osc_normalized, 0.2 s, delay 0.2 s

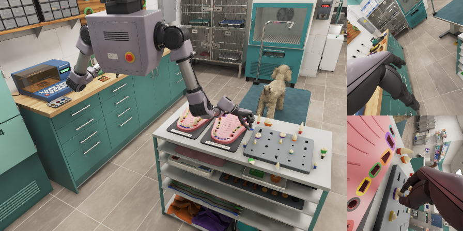R 323 -571 78, -40 -56 -72, 81 -58 0, 2, tips 15 33 124, 21 57 126, 5 44 66, -12 42 58, -27 39 53. L 444 381 298, 0 0 -100, -100 0 0, 96, tips 15 12 123, 26 -105 124, 5 -106 125, -16 -106 122, -40 -102 103. Base. Camera -958 -610 922, 79 33 -52, 36 -93 -5

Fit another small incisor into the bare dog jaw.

[-0.071, -0.019, 0.027, -0.115, 0.283, 0.253, 0.99, 0.000, 0.009, -0.002, 0.000, 0.000, 0.000, 0.000, -0.001, 0.007, -0.001, -0.001, 0.007, 0.000, 0.000, 0.000, 0.000, 0.000, 0.000, 0.000, 0.000, 0.000, -1.00, 0.000, 0.000, 0.000, 0.000, 0.000, 0.000, 0.000, 0.000, 0.000, 0.000, 0.000, 0.000, 0.000, 0.000, 0.000, 0.000, 0.000, 0.000]
